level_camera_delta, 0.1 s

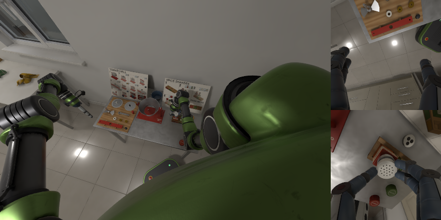R 98 880 478, 15 99 1, 88 -14 45, 30, tips 0 -24 144, 12 24 146, -12 23 146. L -562 661 389, -2 100 3, 77 4 -63, 126, tips 0 75 145, 12 -74 147, -12 -74 147. Base. Camera 1802, 0 86 51, 100 0 0

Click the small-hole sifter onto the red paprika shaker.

R500504500500500500485t500519493i500484495m500484495 L500500500 B500500500
